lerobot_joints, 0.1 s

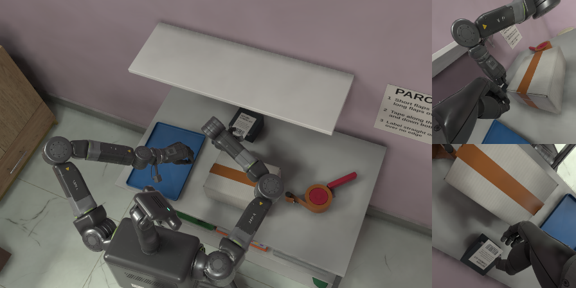R joints 99 18 -76 81 -110 97 67, 629 -86 166, 81 -11 -57, -57 8 -82, 38, tips 15 20 124, 21 73 125, 4 73 125, -12 74 122, -28 76 109. L joints 146 38 -139 128 30 -15 91, 466 49 172, 22 -26 -94, -61 71 -34, 0, tips 15 -44 124, 21 -55 125, 4 -50 125, -13 -51 122, -28 -53 110. Torso joints 182. Base. Camera -293 -512 1856, 44 25 -86, 30 -95 -11
{"right_j1.pos": 98.8, "right_j2.pos": 18.3, "right_j3.pos": -75.8, "right_j4.pos": 80.5, "right_j5.pos": -110.0, "right_j6.pos": 97.0, "right_j7.pos": 66.6, "right_grip.pos": 39, "right_thumb_x.pos": 15.1, "right_thumb_y.pos": 20.5, "right_thumb_z.pos": 124.4, "right_index_x.pos": 20.8, "right_index_y.pos": 73.5, "right_index_z.pos": 125.1, "right_middle_x.pos": 3.9, "right_middle_y.pos": 73.0, "right_middle_z.pos": 125.2, "right_ring_x.pos": -12.5, "right_ring_y.pos": 74.0, "right_ring_z.pos": 121.6, "right_little_x.pos": -27.9, "right_little_y.pos": 75.6, "right_little_z.pos": 109.0, "left_j1.pos": 146.0, "left_j2.pos": 38.2, "left_j3.pos": -139.4, "left_j4.pos": 127.7, "left_j5.pos": 29.8, "left_j6.pos": -15.5, "left_j7.pos": 91.5, "left_grip.pos": 0, "left_thumb_x.pos": 15.4, "left_thumb_y.pos": -44.4, "left_thumb_z.pos": 124.3, "left_index_x.pos": 21.2, "left_index_y.pos": -54.9, "left_index_z.pos": 125.4, "left_middle_x.pos": 3.6, "left_middle_y.pos": -50.2, "left_middle_z.pos": 125.0, "left_ring_x.pos": -12.6, "left_ring_y.pos": -50.7, "left_ring_z.pos": 121.7, "left_little_x.pos": -28.0, "left_little_y.pos": -52.6, "left_little_z.pos": 109.7, "t1.pos": 182.1, "forward.pos": 0.0, "left.pos": 0.0, "turn_left.pos": 0.0}

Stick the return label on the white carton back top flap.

{"right_j1.pos": 99.0, "right_j2.pos": 12.0, "right_j3.pos": -76.5, "right_j4.pos": 66.0, "right_j5.pos": -110.5, "right_j6.pos": 95.1, "right_j7.pos": 63.7, "right_grip.pos": 40, "right_thumb_x.pos": 15.1, "right_thumb_y.pos": 20.8, "right_thumb_z.pos": 124.3, "right_index_x.pos": 20.8, "right_index_y.pos": 73.5, "right_index_z.pos": 125.1, "right_middle_x.pos": 3.9, "right_middle_y.pos": 73.2, "right_middle_z.pos": 125.2, "right_ring_x.pos": -12.5, "right_ring_y.pos": 73.9, "right_ring_z.pos": 121.6, "right_little_x.pos": -27.8, "right_little_y.pos": 75.4, "right_little_z.pos": 108.9, "left_j1.pos": 146.0, "left_j2.pos": 38.3, "left_j3.pos": -139.4, "left_j4.pos": 127.8, "left_j5.pos": 29.8, "left_j6.pos": -15.5, "left_j7.pos": 91.5, "left_grip.pos": 0, "left_thumb_x.pos": 15.5, "left_thumb_y.pos": -47.5, "left_thumb_z.pos": 122.6, "left_index_x.pos": 20.9, "left_index_y.pos": -51.8, "left_index_z.pos": 124.3, "left_middle_x.pos": 3.8, "left_middle_y.pos": -49.2, "left_middle_z.pos": 124.4, "left_ring_x.pos": -12.6, "left_ring_y.pos": -51.4, "left_ring_z.pos": 121.7, "left_little_x.pos": -28.0, "left_little_y.pos": -52.6, "left_little_z.pos": 109.7, "t1.pos": 182.1, "forward.pos": 0.0, "left.pos": 0.1, "turn_left.pos": 0.0}
